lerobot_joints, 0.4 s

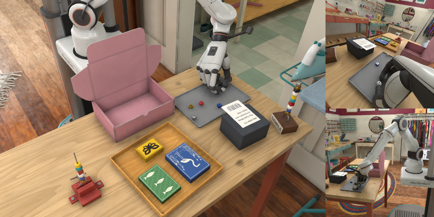R joints -50 36 100 -68 73 141, 561 322 9, 34 9 -93, 26 -96 0, 12, tips 25 43 155, 25 90 157, 9 62 105, -14 57 94, -30 55 84. Torso joints 480. Base. Camera 1176 -416 782, -59 42 -68, 58 81 0
{"j1.pos": -49.6, "j2.pos": 35.7, "j3.pos": 100.4, "j4.pos": -68.4, "j5.pos": 73.3, "j6.pos": 141.3, "grip.pos": 9, "thumb_x.pos": 24.6, "thumb_y.pos": 43.0, "thumb_z.pos": 154.8, "index_x.pos": 25.0, "index_y.pos": 90.0, "index_z.pos": 156.8, "middle_x.pos": 9.2, "middle_y.pos": 61.9, "middle_z.pos": 104.8, "ring_x.pos": -14.0, "ring_y.pos": 57.2, "ring_z.pos": 93.7, "little_x.pos": -30.3, "little_y.pos": 55.3, "little_z.pos": 84.4, "t1.pos": 479.5, "forward.pos": 0.0, "left.pos": 0.0, "turn_left.pos": 0.0}

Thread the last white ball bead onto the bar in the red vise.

{"j1.pos": -49.4, "j2.pos": 36.1, "j3.pos": 100.3, "j4.pos": -68.5, "j5.pos": 72.8, "j6.pos": 141.7, "grip.pos": 4, "thumb_x.pos": 24.6, "thumb_y.pos": 46.9, "thumb_z.pos": 154.8, "index_x.pos": 25.9, "index_y.pos": 82.1, "index_z.pos": 157.0, "middle_x.pos": 9.2, "middle_y.pos": 61.7, "middle_z.pos": 104.3, "ring_x.pos": -14.1, "ring_y.pos": 57.5, "ring_z.pos": 93.1, "little_x.pos": -30.0, "little_y.pos": 55.4, "little_z.pos": 84.3, "t1.pos": 479.6, "forward.pos": -0.1, "left.pos": 0.0, "turn_left.pos": 0.0}
